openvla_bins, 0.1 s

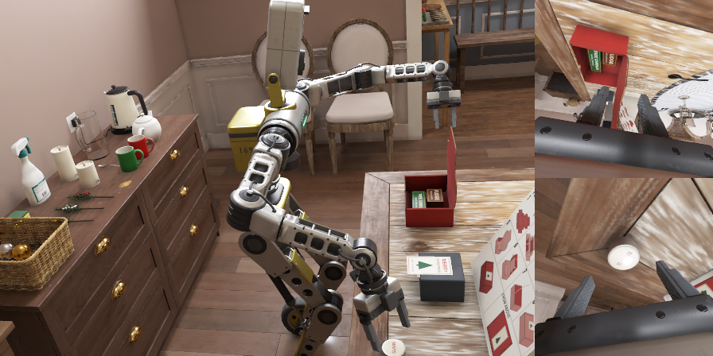R 288 364 1200, 34 92 19, 78 -39 49, 92. L 622 -182 1795, -1 98 -22, 96 -5 -27, 44. Base. Camera 996, -15 -87 -47

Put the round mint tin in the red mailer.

130 137 133 128 128 128 214 128 128 128 128 128 128 103 128 128 128
